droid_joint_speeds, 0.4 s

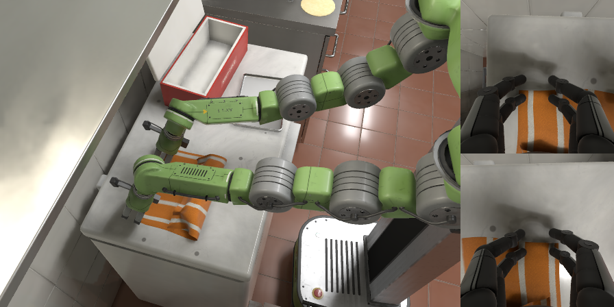R joints -13 41 24 27 147 87 -93, 738 -82 22, 34 -5 -94, -16 -99 0, 38, tips 18 -27 146, 18 27 146, -18 29 147, -18 -27 146. L joints -7 62 3 19 160 74 -113, 779 109 22, 34 -6 -94, -16 -99 0, 35, tips 18 25 147, 18 -26 147, -18 -27 147, -18 28 147. Torso joints 713. Base. Camera 433 590 1108, 7 -54 -84, -99 -12 -1

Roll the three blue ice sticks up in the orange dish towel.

[-0.02, 0.03, -0.03, -0.02, 0.00, -0.01, 0.02, 0.80, 0.000, 0.012, 0.000, 0.000, -0.012, 0.000, 0.000, -0.014, 0.000, 0.000, 0.014, 0.000, -0.02, -0.03, 0.03, 0.01, -0.01, 0.02, 0.01, 0.87, 0.000, -0.019, 0.000, 0.000, 0.017, 0.000, 0.000, 0.014, 0.000, 0.000, -0.014, 0.000, 0.000, 0.000, 0.000, 0.000]
